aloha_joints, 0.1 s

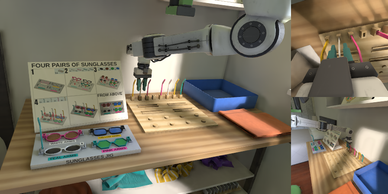R joints -38 75 90 39 -80 -77 -8, 962 158 91, 3 0 -100, 12 -99 0, 25. Torso joints 461. Base. Camera -172 419 508, 90 -23 -37, -21 -97 9
[-0.668, 1.313, 1.569, 0.677, -1.402, -1.342, -0.146, 0.27, 0.461, 0.000, 0.000, 0.000]

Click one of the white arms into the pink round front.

[-0.667, 1.309, 1.569, 0.677, -1.398, -1.338, -0.147, 0.27, 0.461, 0.000, 0.000, 0.000]
